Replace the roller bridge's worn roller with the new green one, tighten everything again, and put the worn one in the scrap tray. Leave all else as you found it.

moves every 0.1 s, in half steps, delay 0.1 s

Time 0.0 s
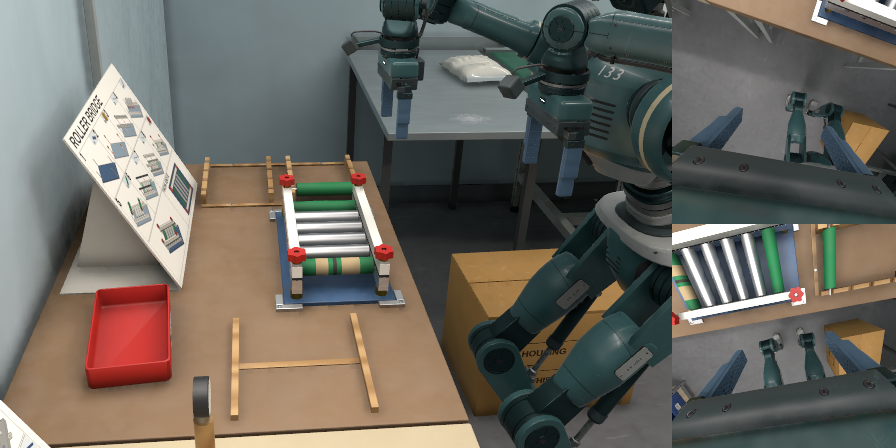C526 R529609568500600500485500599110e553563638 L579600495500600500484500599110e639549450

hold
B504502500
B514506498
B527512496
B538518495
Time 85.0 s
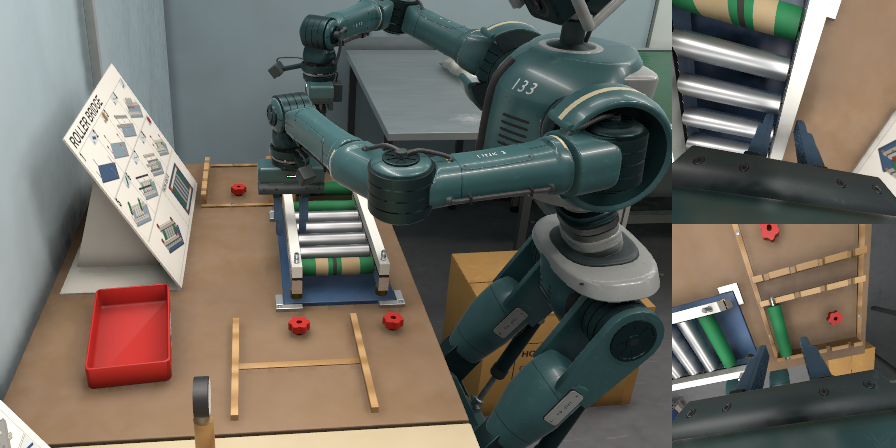C526 R495629599501600500490500600044e536574662 L484646535500600500401500488029e524595471

L500500500
hold
hold
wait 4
L502500500500500500470
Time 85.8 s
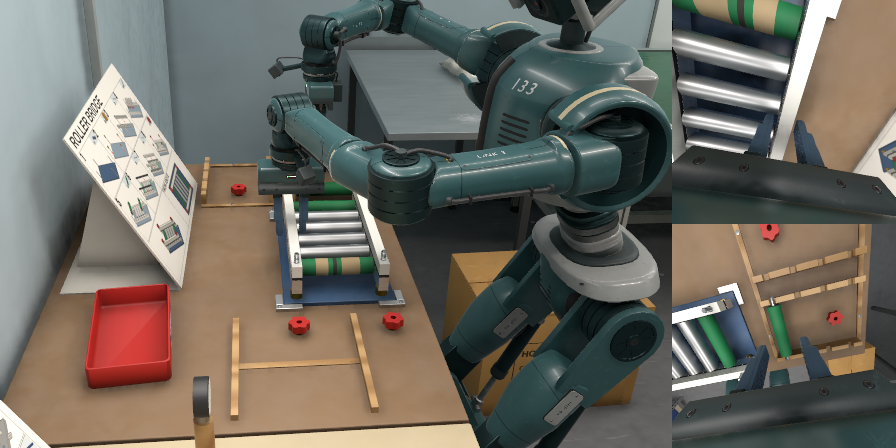C526 R495629599501600500490500600044e536574662 L484646535500600500401500488029e524595471

hold
hold
hold
hold
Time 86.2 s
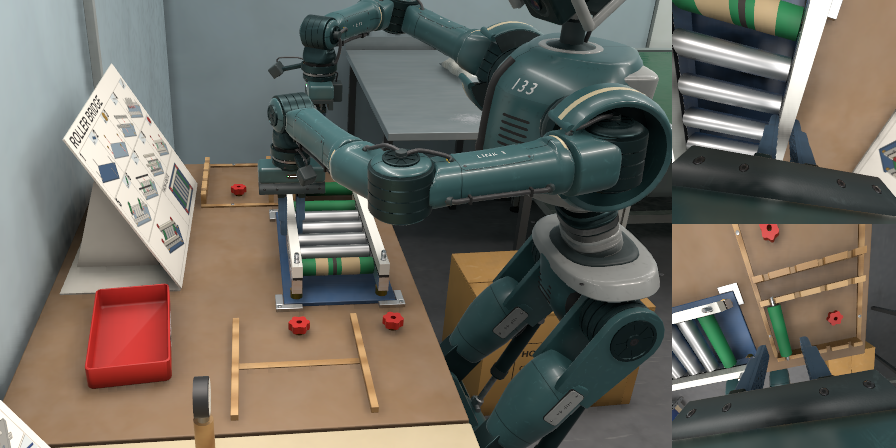C526 R495629599501600500490500600044e536574662 L484646535500600500401500488015e524595471

hold
L500482500
L500462500
L500448500
L500444498
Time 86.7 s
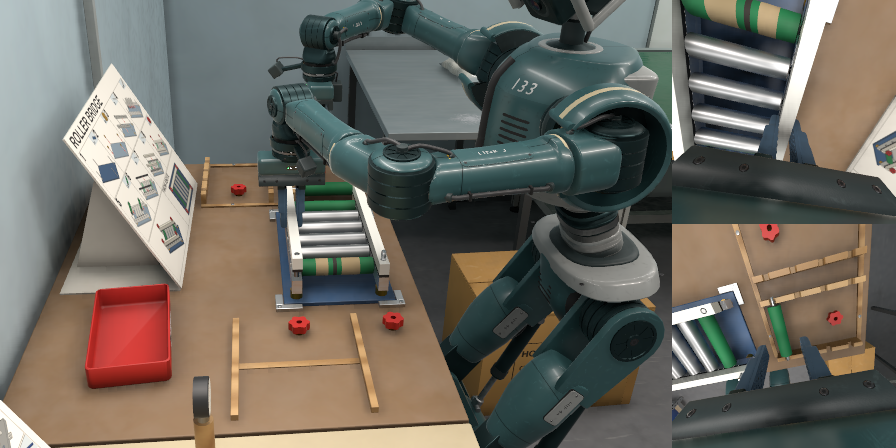C526 R495629599501600500490500600044e536574662 L484641535500600500401500488015e524593471

L500444494500502500500
L501448486500508500500
L504464468500518500500
L506482449500526500500
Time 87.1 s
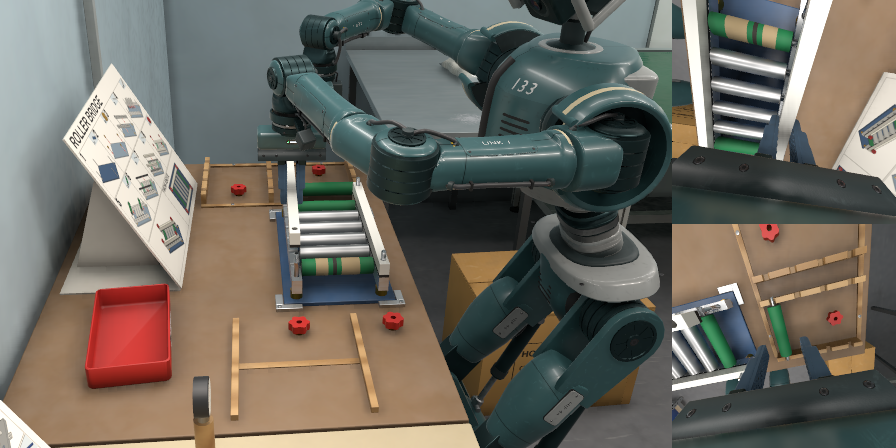C526 R495629599501600500490500600044e536574662 L485630532500600500400500493015e524587470

L510496437500532500500
L509500431500536500500
L509502429500536500500
L509502429500536498500
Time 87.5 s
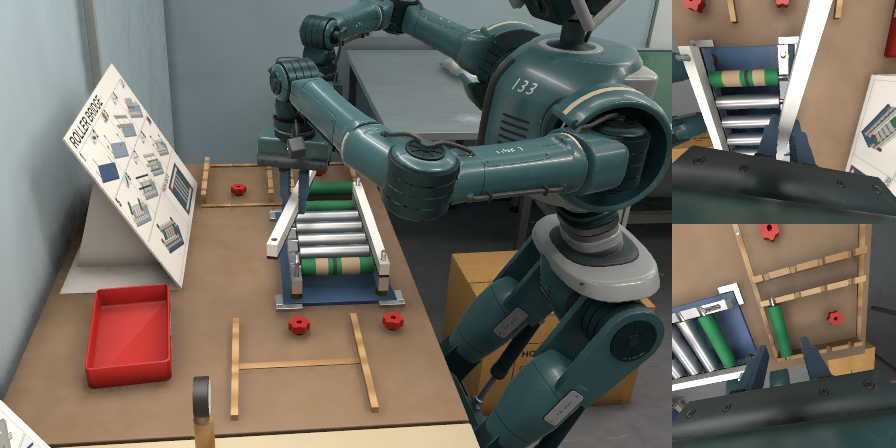C526 R495629599501600500490500600044e536574662 L487628518499600501402499518015e528587458

L509500429498536498500
L509500431498536500500
L509502429500536500500
L509502429500536500500
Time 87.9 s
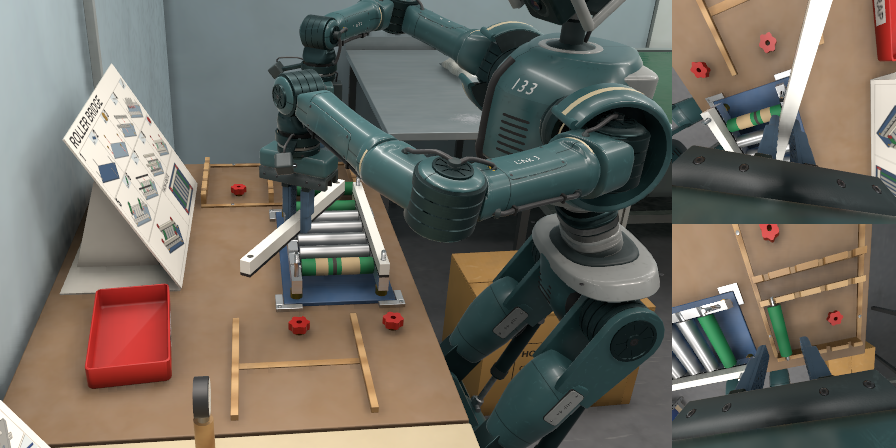C526 R495629599501600500490500600044e536574662 L489629503500600500411500545015e534587446

L509500429500536500500
L509500429500536500500
L509502429500536500500
L507502429500538500500
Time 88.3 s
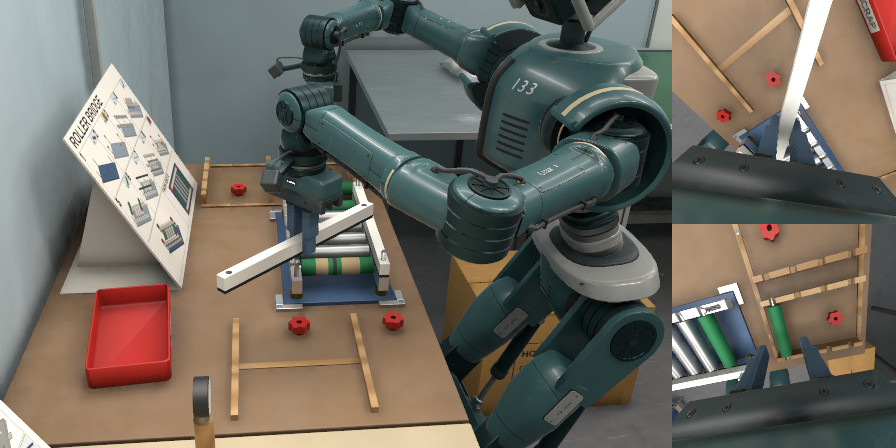C526 R495629599501600500490500600044e536574662 L491629487500600501426499568015e543588436

L509500429500538500500
L509500431498536500500
L509500429498536500500
L509502429500536498500
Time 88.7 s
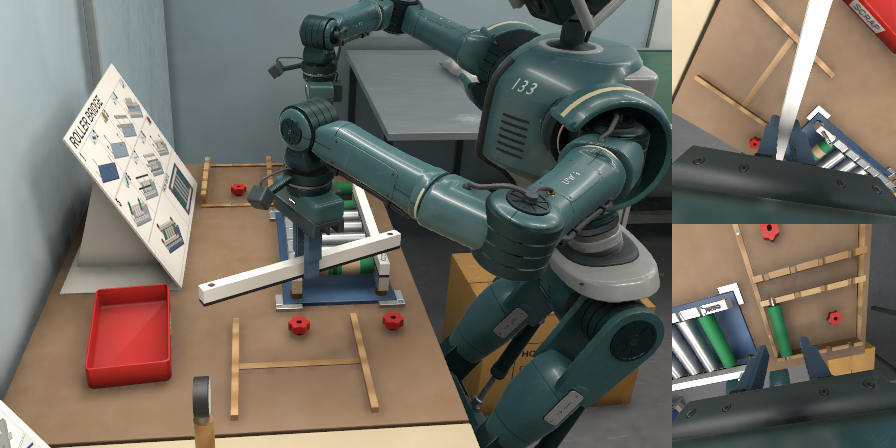C526 R495629599501600500490500600044e536574662 L493630471499600500449499586015e552589428

L509502429500536498500
L509502429500536500500
L509508429500536500500
L507520435500534500500
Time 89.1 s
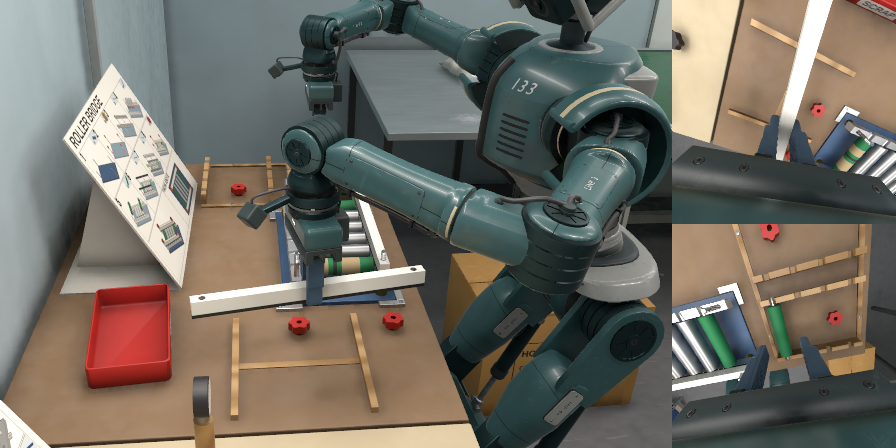C526 R495629599501600500490500600044e536574662 L495630455500600501474499597015e560590422

L505552458500522500500
L503582482500510500500
L500584496
L500568500e502512500
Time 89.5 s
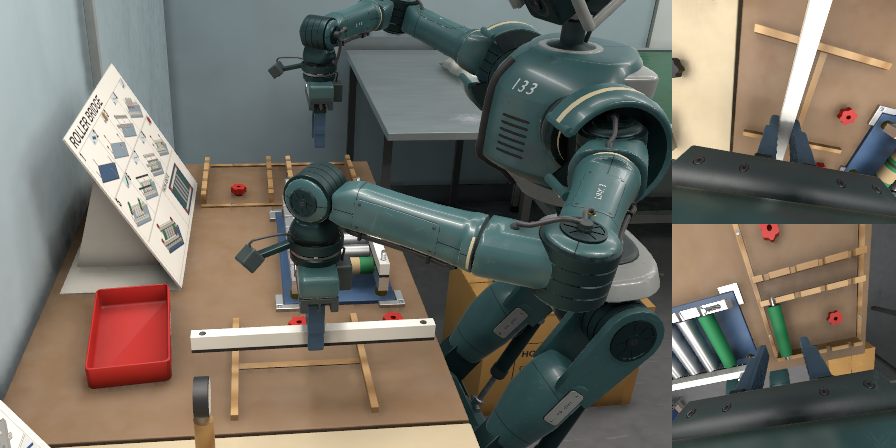C526 R495629599501600500490500600044e536574662 L496644448501600501488499599015e566593420

L502550502
L500530502
L500514500
L500504500
